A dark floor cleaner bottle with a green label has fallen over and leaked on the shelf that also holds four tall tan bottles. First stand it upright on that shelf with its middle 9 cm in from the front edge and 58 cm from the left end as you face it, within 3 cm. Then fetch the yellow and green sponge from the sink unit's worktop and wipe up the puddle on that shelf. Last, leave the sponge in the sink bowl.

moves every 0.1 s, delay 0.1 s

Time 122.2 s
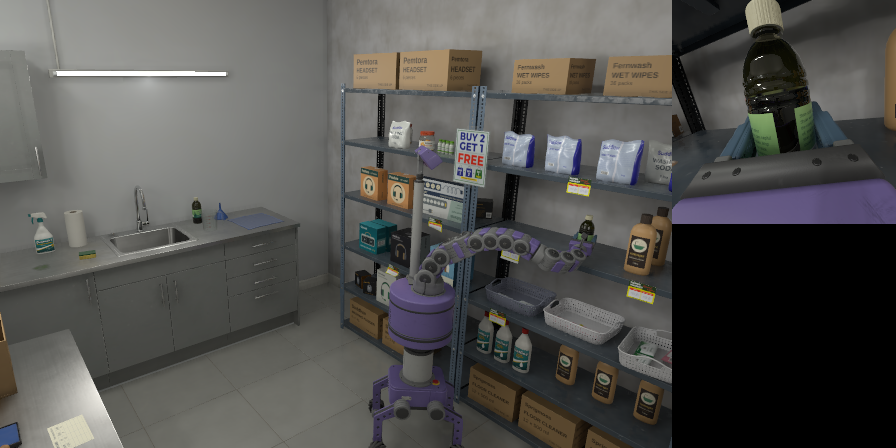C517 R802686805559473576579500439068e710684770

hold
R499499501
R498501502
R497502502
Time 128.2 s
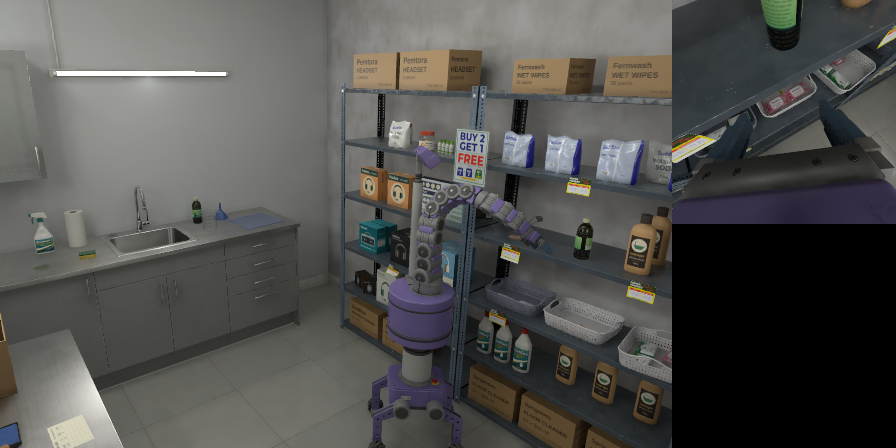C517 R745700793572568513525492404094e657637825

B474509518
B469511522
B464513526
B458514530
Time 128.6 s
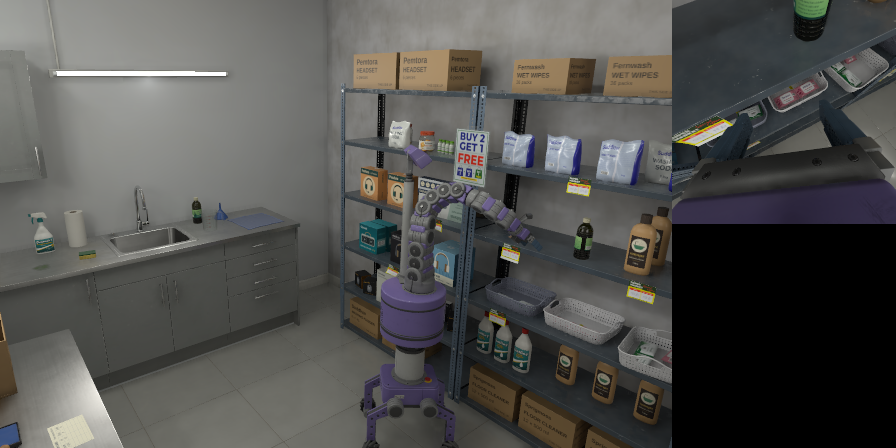C517 R735700807571568518531492405094e644637833

R498498501 B454515533
B449517536
B445518539
B442519541
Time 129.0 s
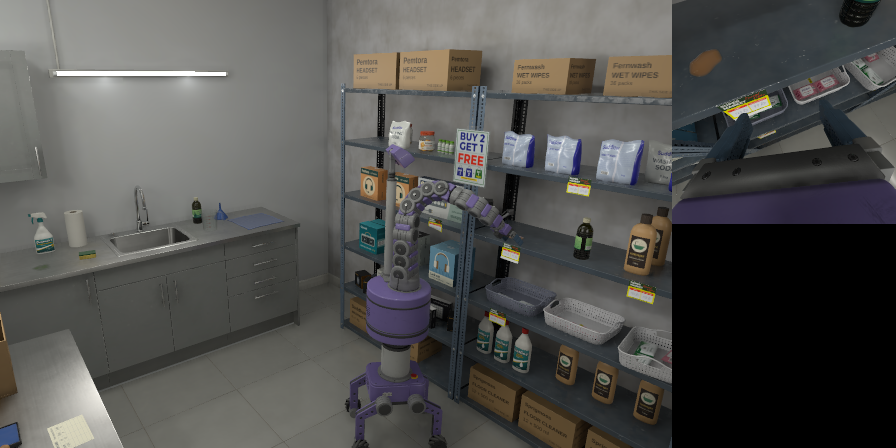C517 R716700828569568525541492409094e622637845

B439520543
B436521545
B435522546
B432522548
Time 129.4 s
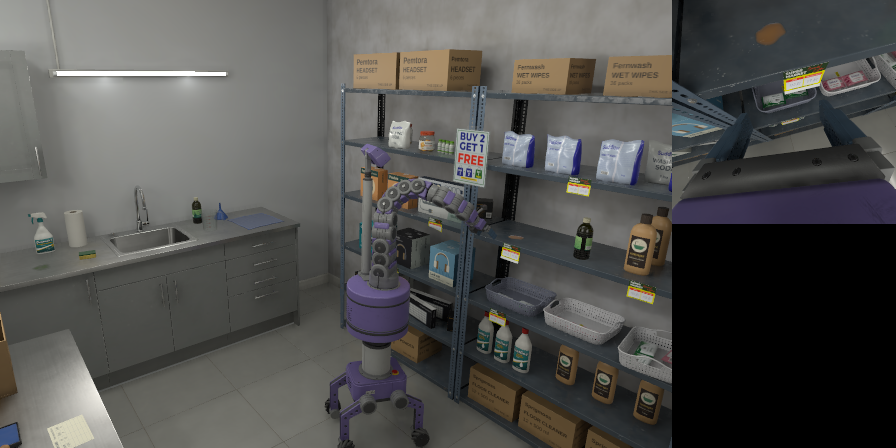C517 R688700852565568534553492415094e592637857

B431522549
B430522549
B430523549
B430523549
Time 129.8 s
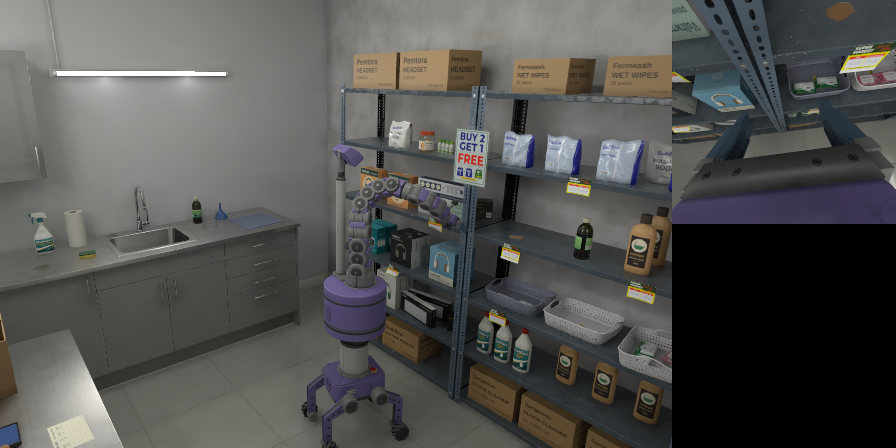C517 R653700875559568543564492424094e558637865

B431522549
B433521548
B434521546
B437521544
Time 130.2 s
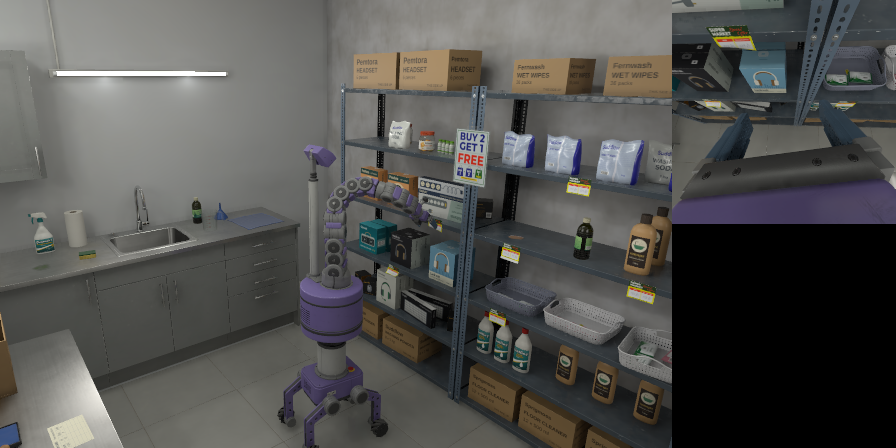C517 R616700891552568551575492434094e524637867

B440520543
B443519540
B447518537
B451516535
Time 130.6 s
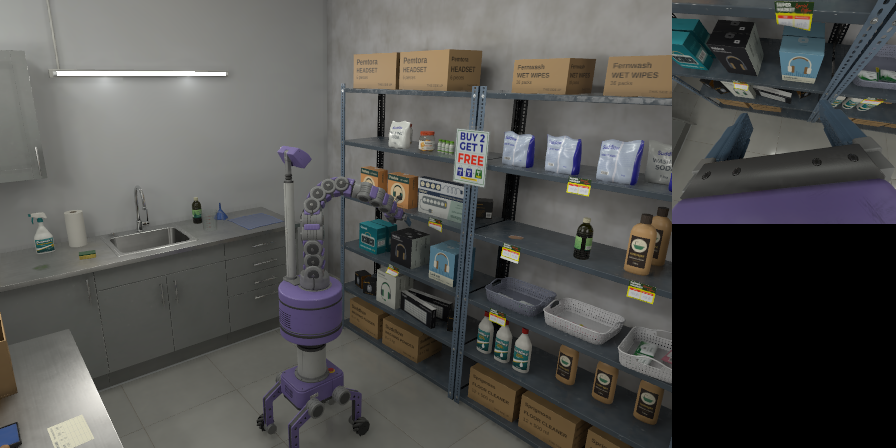C517 R583700901545568557583492444094e495637866

B455515532
B460514528
B465512525
B470510522
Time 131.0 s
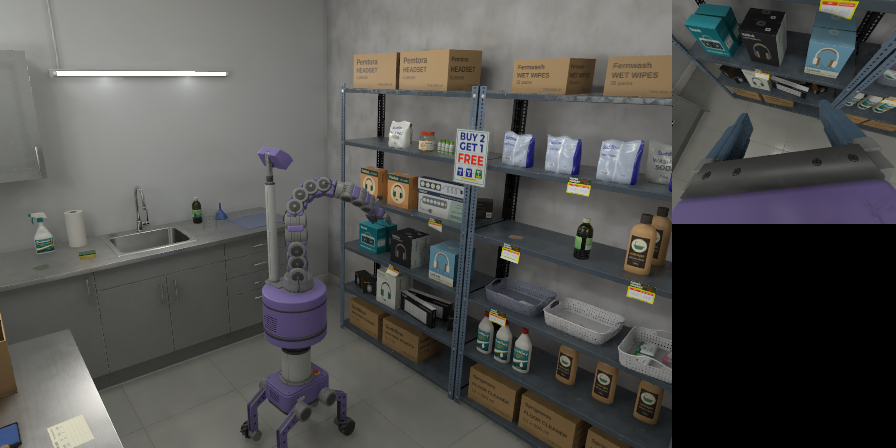C517 R557700905540568561587492452094e475637863

B476509518
B482507513
B487504509
B493502505
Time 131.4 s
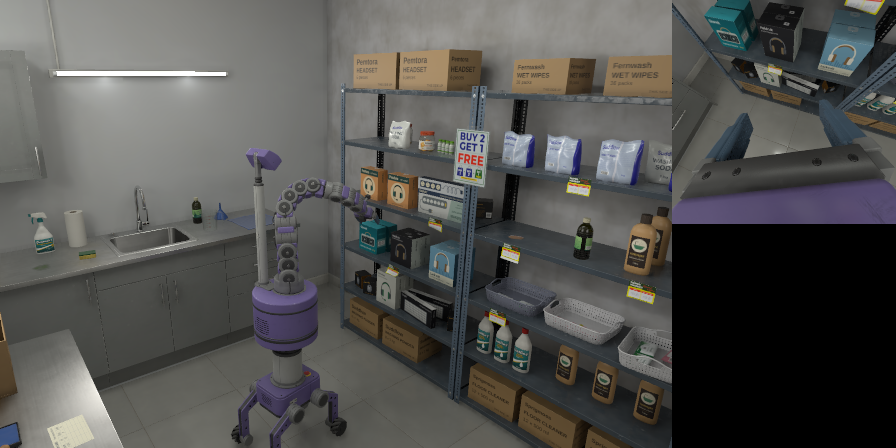C517 R544700907537568563590492457094e465637860

B498502503
B502505506
B504511513
B506518521
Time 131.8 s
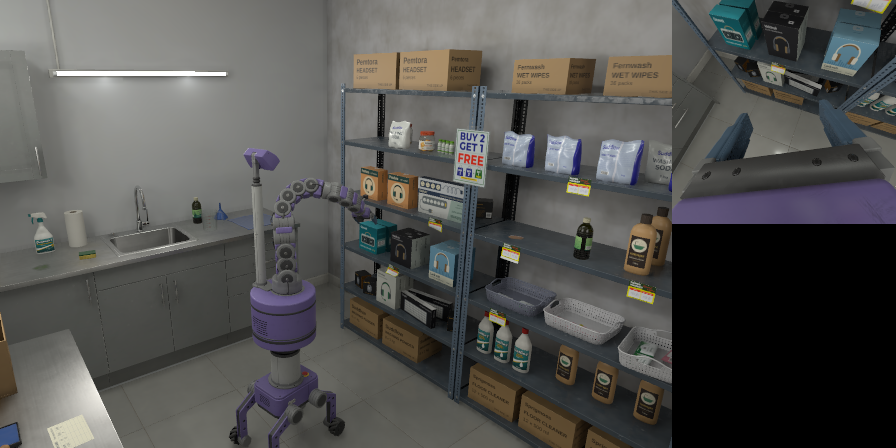C517 R541700909535568564591492458094e462637863

B508525529
B509531536
B510536542
B512541549
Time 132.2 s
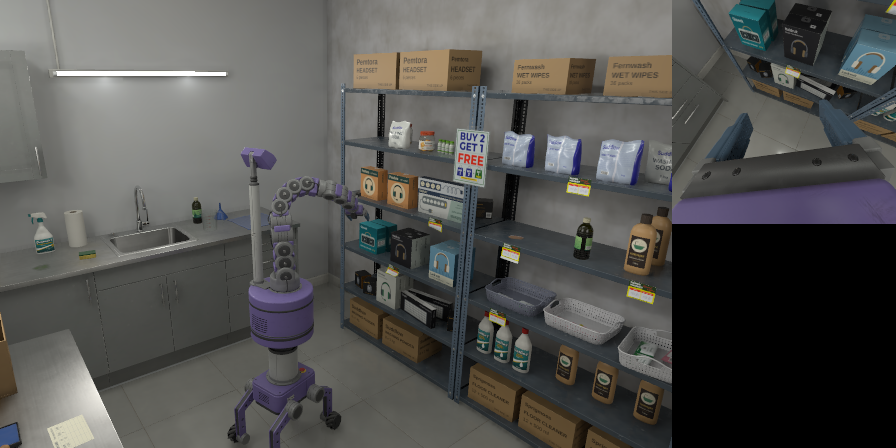C517 R526700930529568567594492467094e450637878

B513545555
B514550561
B515554566
B516559570
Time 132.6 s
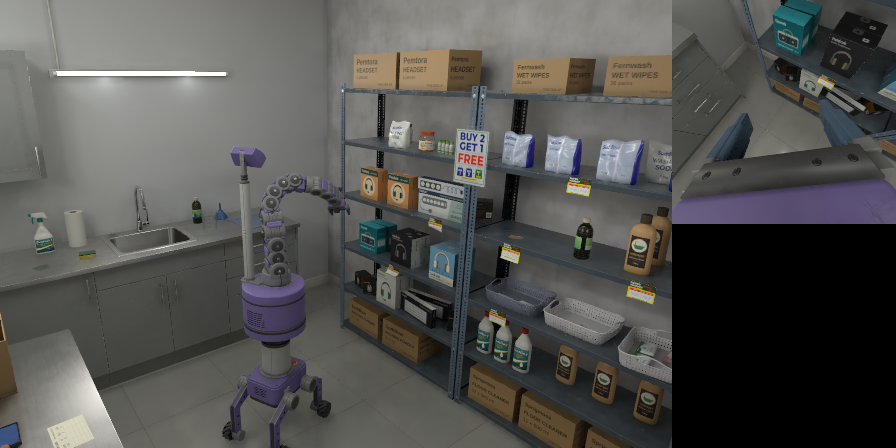C517 R495700963517568571598492484094e427637900

B516562573
B517565578
B517567580
B518568581
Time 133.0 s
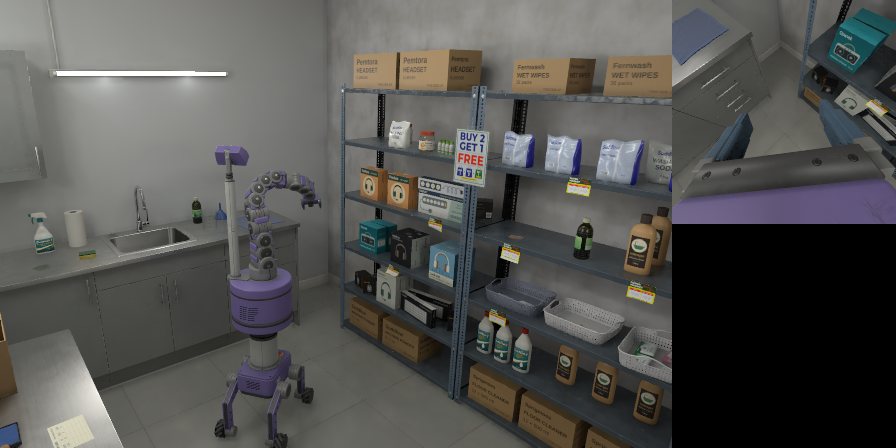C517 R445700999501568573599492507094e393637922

B518570583
B518571585
B518571584
B517569582
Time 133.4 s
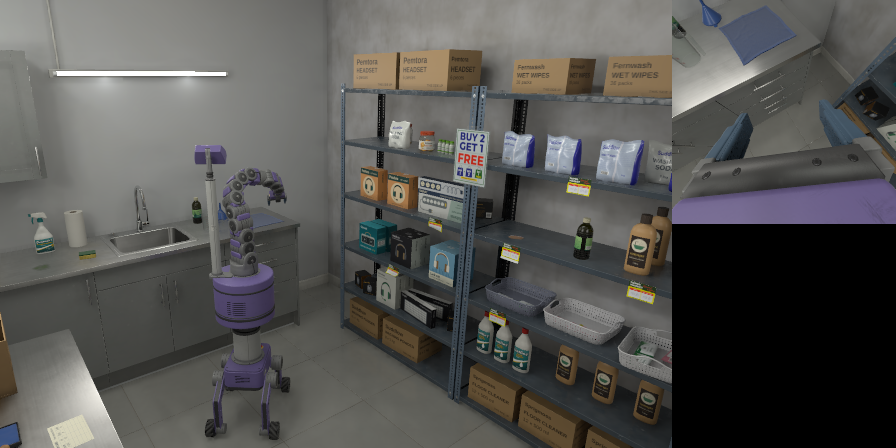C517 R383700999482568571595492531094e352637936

B517568581
B517566580
B517563576
B516560572
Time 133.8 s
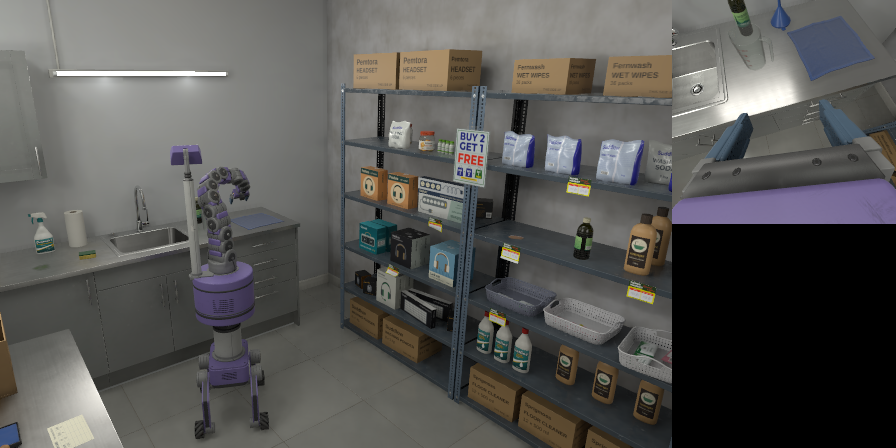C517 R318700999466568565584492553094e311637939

B515557567
B514553563
B513548558
B512543552
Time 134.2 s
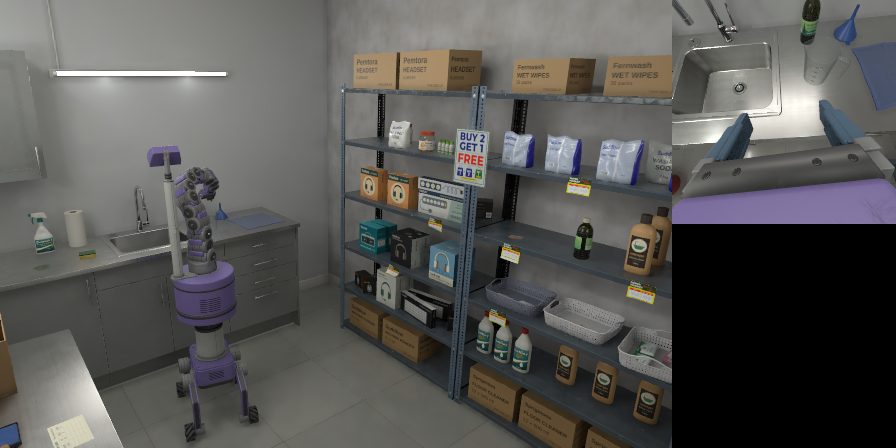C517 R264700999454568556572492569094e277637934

B511538546
B510533539
B508527532
B506521525
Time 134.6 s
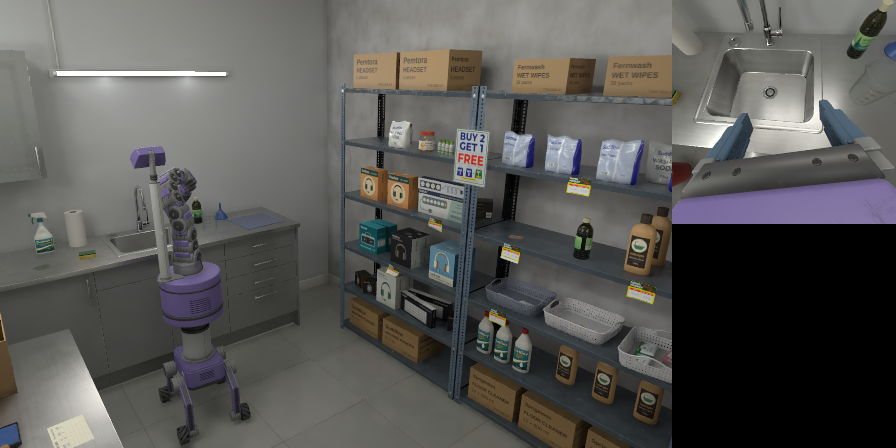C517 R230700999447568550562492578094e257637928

B504514518
B503508510
hold
hold
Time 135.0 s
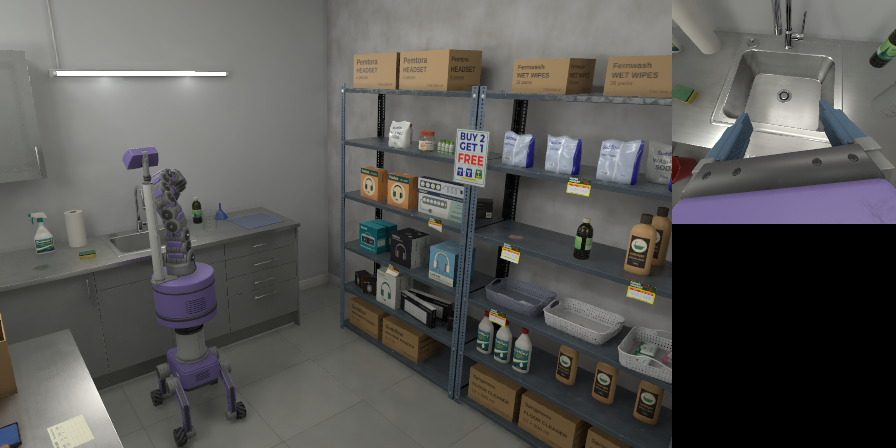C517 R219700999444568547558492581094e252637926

hold
hold
hold
hold
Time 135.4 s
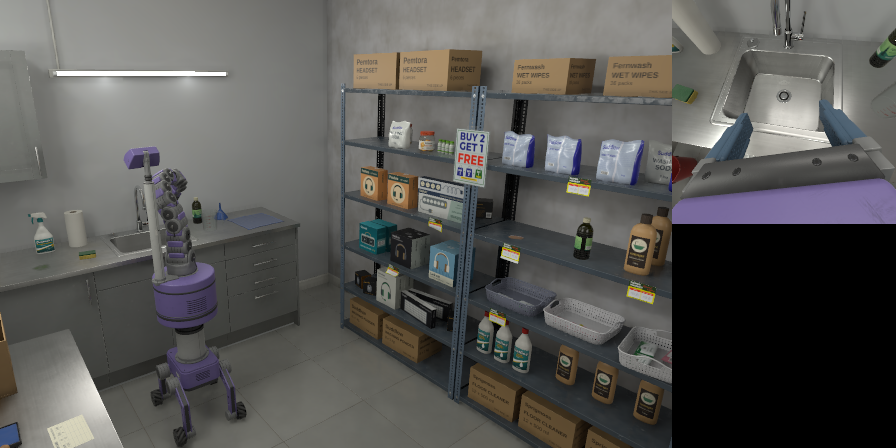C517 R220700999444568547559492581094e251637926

hold
hold
R495501498500498500500
R487503496499496499500
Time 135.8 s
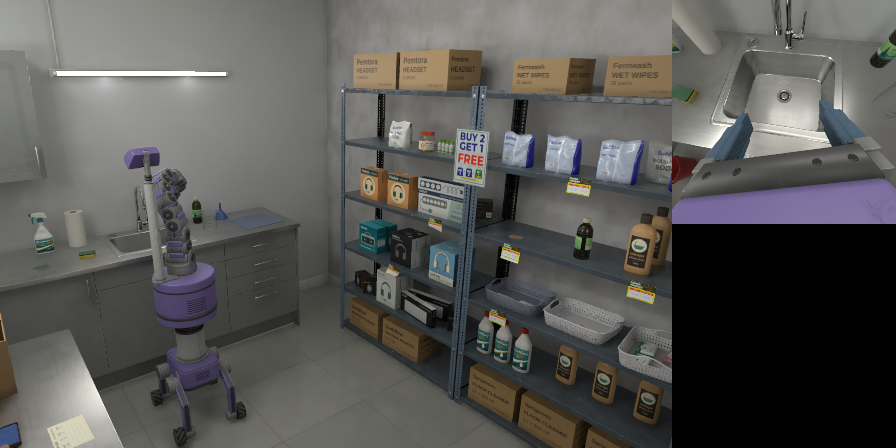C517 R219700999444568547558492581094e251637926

R476507493499493498500
R465510490499490498500
R457514486498487497500
R452517484497485497500
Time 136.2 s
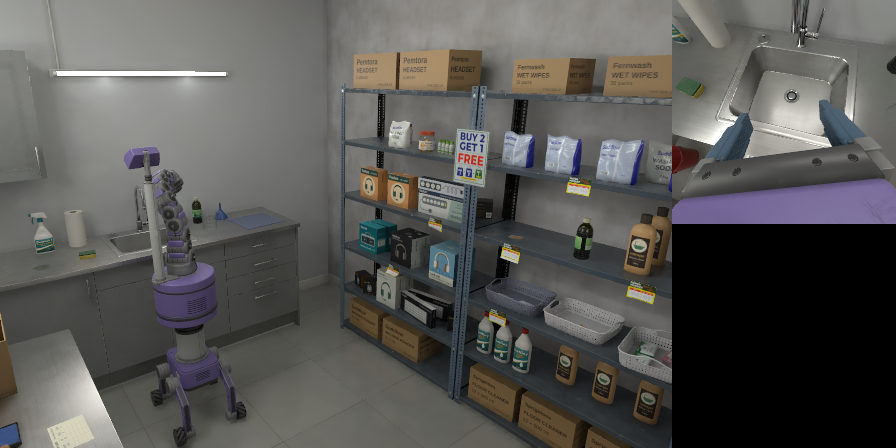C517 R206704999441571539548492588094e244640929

R450518483498484498500
R450519482498484498500
R450518480498484499500
R451518479498485499500
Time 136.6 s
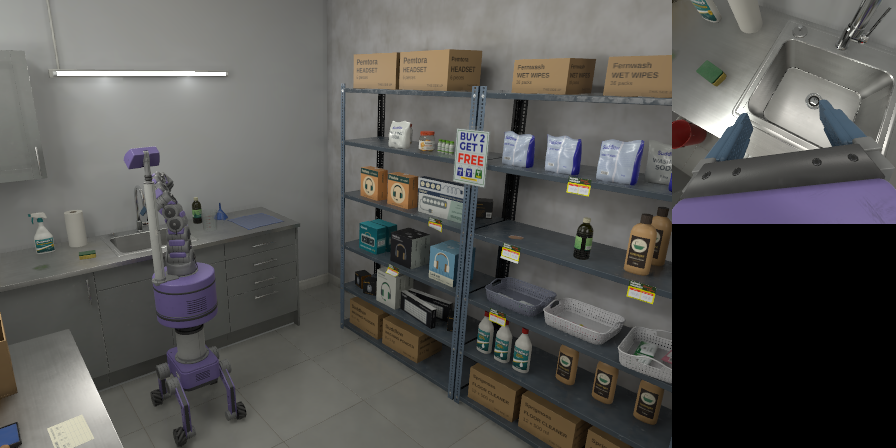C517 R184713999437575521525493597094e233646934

R453520479498485500500
R453519478498485500500
R454520477498485501500e480516516
R454521477498485501500e480517516
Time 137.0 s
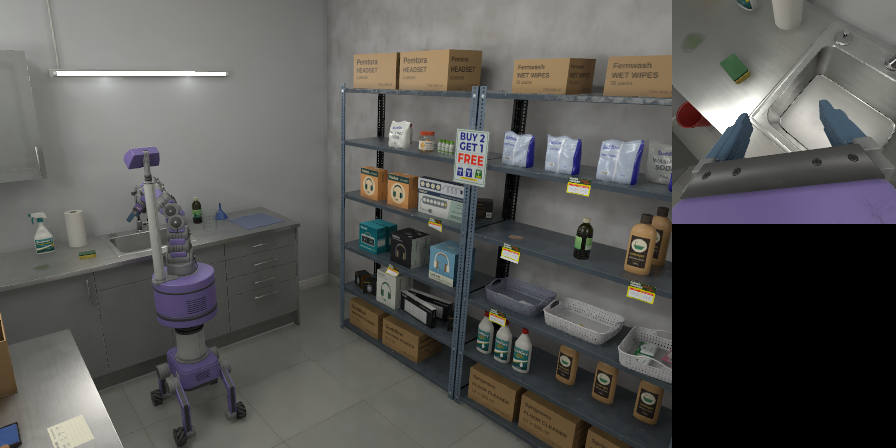C517 R163722992435576505503497600094e224653939

R454520476499486502500
R455521475498486502500
R456520474498486502500
R456521474498486503500
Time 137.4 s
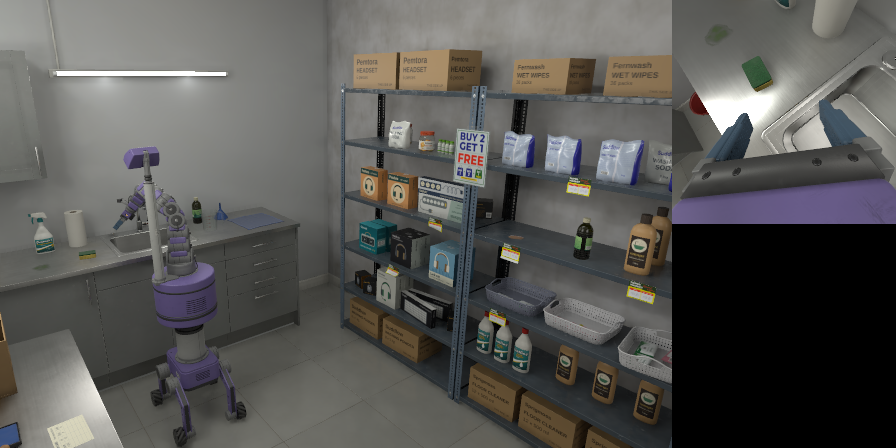C517 R142732982435575488481499598094e214663945

R457520473499486504500
R459521473498487503500
R463518475498489503500
R469515480499491504500
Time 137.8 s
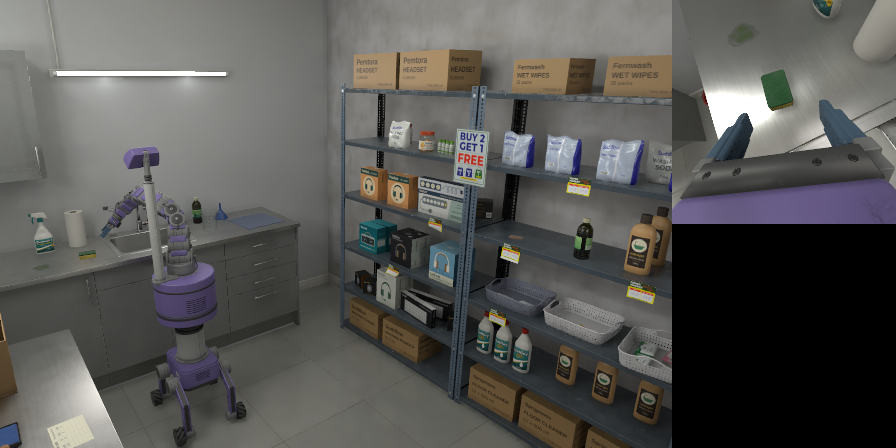C517 R123742970436572473462500592094e206675953

R479511486499493503500
R488506492499496502500
R496502498
hold
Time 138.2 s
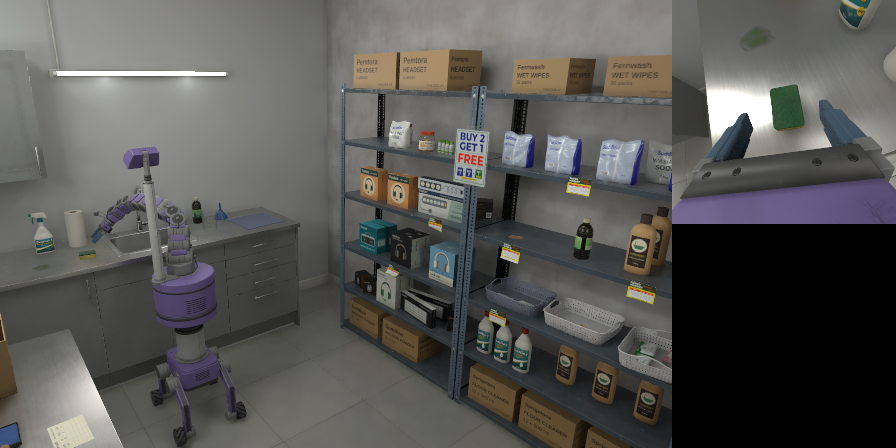C517 R114747965437570467454501589094e202682957

R501498500
hold
hold
R500502499
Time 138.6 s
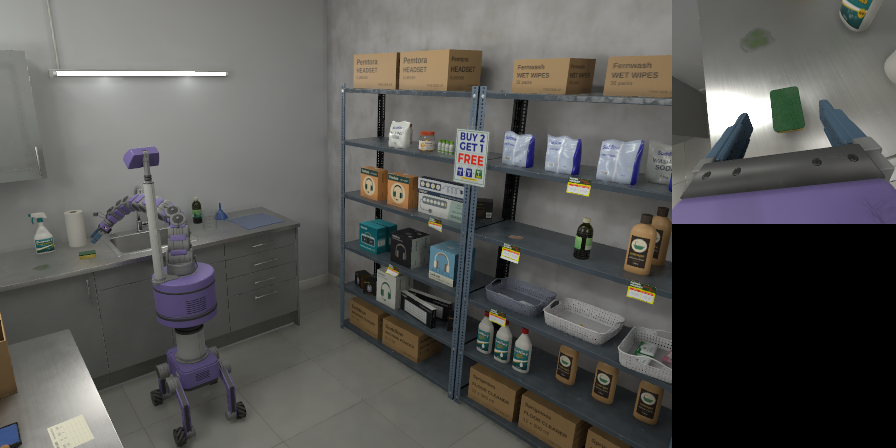C517 R114747965437570467454500589094e202682957

R497507498
R493514495
R490521493
R489525492500500501500
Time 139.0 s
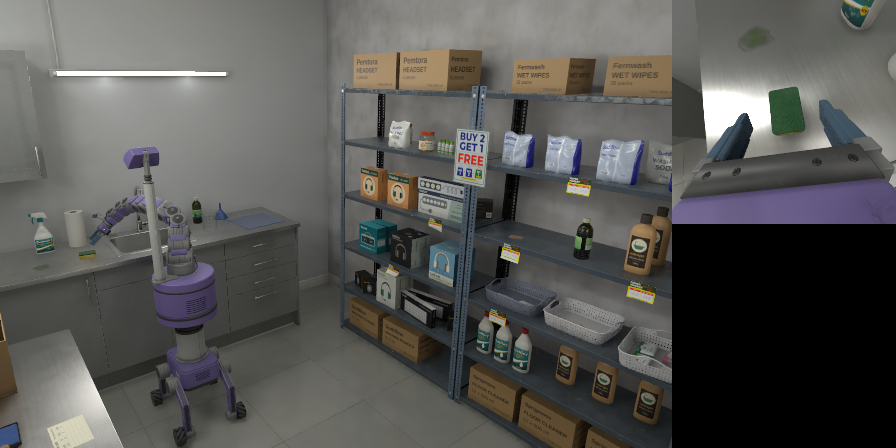C517 R111752963437570467454500589094e200687958

R489525492
R491523494
R492520495
R495515496
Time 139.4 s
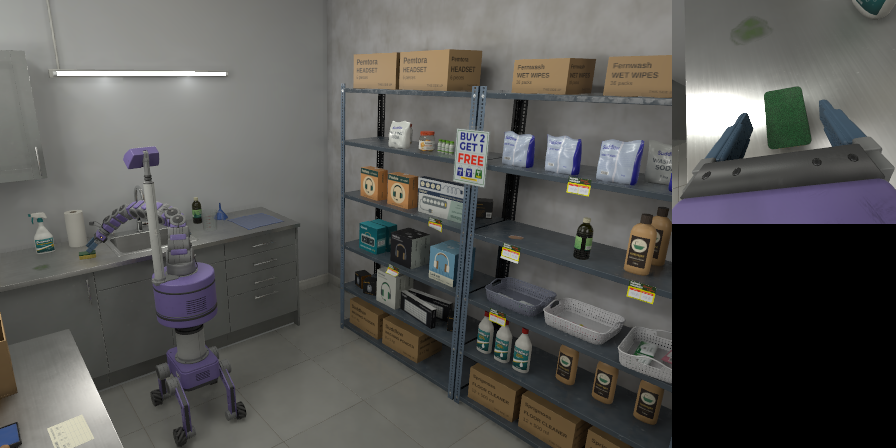C517 R106763960436569467454500589094e196696959

R496512496
R498508498
R499504499
R500500500
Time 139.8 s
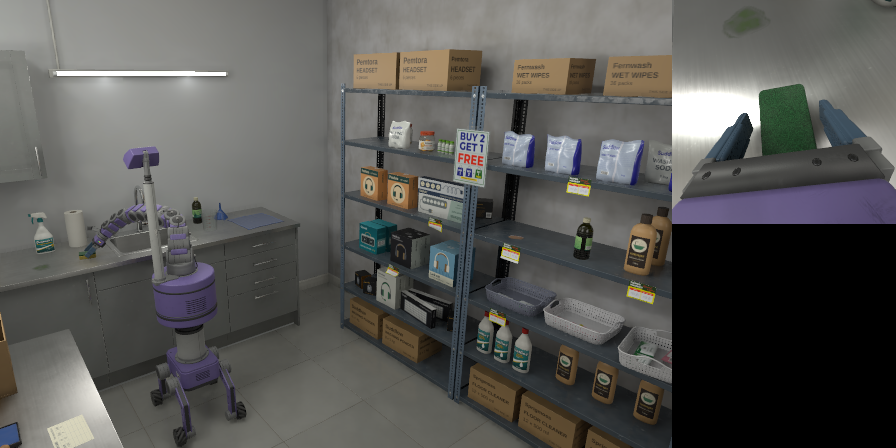C517 R104768959436569466454500589094e195700959

hold
hold
R502497500500500500494
hold
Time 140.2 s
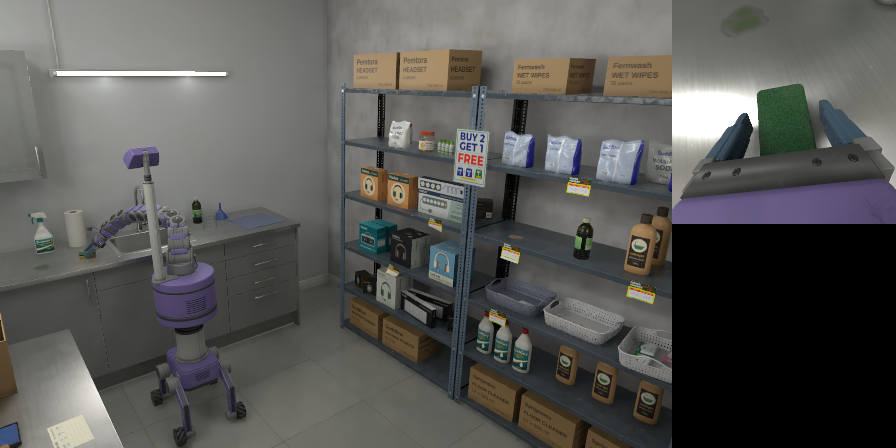C517 R103769959436569467454500589094e194700959

R501498500500500500494
R501498499501500500494
hold
R502498499500500501494
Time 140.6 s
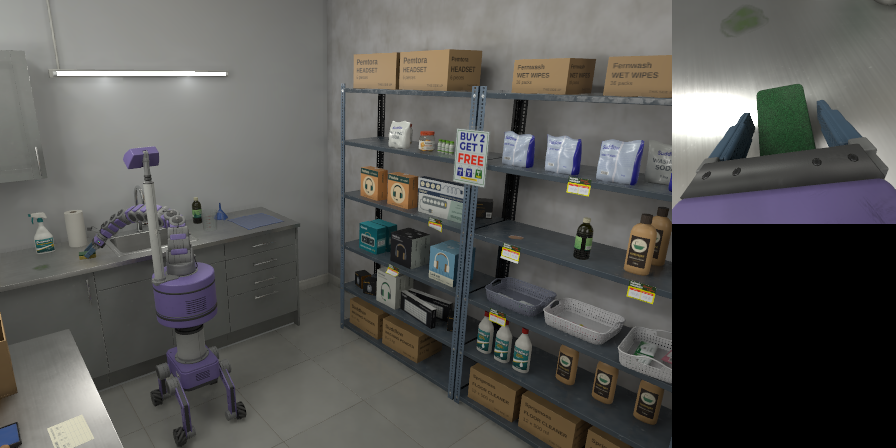C517 R103769959436570467454500589083e194699959

R502498500500500500494
R502498500500500500500
R501498499500500500494
hold
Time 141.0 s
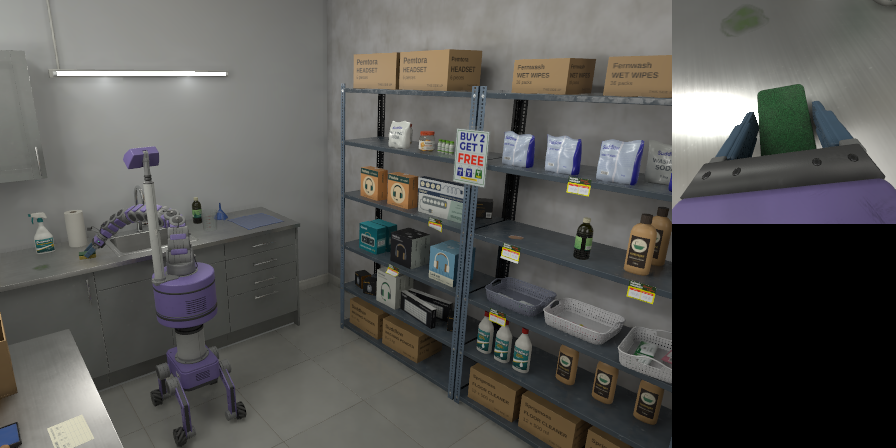C517 R104769959436570467454500589072e194700959

R502498500500500500494
R502498500
R502498500500500501494
hold
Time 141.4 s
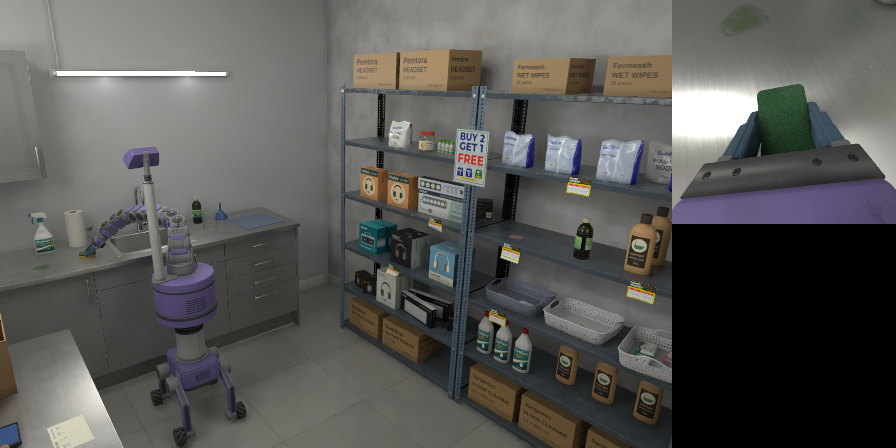C517 R103769959436570467454500589061e195700959

R501498500500500500494
hold
R502499499500500500494
hold
